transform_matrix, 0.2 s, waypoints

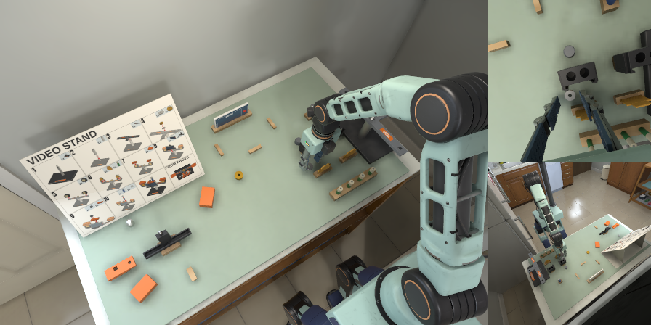R 483 -94 53, 0 0 -100, -1 -100 0, 48. Base. Camera 169 357 987, 40 -25 -88, -52 -85 0
matrix: 1.000 -0.009 0.002 0.483 -0.009 -1.000 -0.001 -0.094 0.002 0.001 -1.000 0.053; gripper: 0.048
base: 0.000 0.000 0.000

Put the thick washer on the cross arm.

matrix: 1.000 -0.009 0.002 0.483 -0.009 -1.000 -0.001 -0.094 0.002 0.001 -1.000 0.047
